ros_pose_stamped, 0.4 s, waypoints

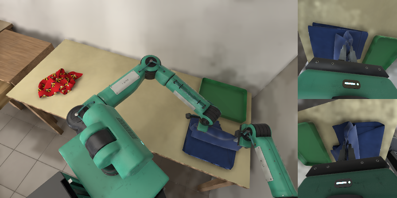R 629 -298 140, 17 8 -98, -88 -43 -19, 7. L 546 -104 140, 18 8 -98, 89 41 19, 8. Base. Camera 40 -150 1006, 41 37 -84, 71 -71 4
right_pose: {position: {x: 0.6292, y: -0.2980, z: 0.1403}, orientation: {x: -0.843, y: 0.530, z: -0.051, w: 0.081}}
right_gripper: {position: 0.0069}
left_pose: {position: {x: 0.5462, y: -0.1044, z: 0.1401}, orientation: {x: 0.535, y: 0.839, z: 0.081, w: 0.054}}
left_gripper: {position: 0.0081}
base: {forward: 0.0000, left: 0.0000, turn_left: 0.000}

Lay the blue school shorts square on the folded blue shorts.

right_pose: {position: {x: 0.5778, y: -0.3237, z: 0.0925}, orientation: {x: -0.835, y: 0.528, z: -0.080, w: 0.130}}
right_gripper: {position: 0.0047}
left_pose: {position: {x: 0.4936, y: -0.1284, z: 0.0928}, orientation: {x: 0.534, y: 0.832, z: 0.127, w: 0.085}}
left_gripper: {position: 0.0058}
base: {forward: 0.0000, left: -0.0001, turn_left: 0.000}
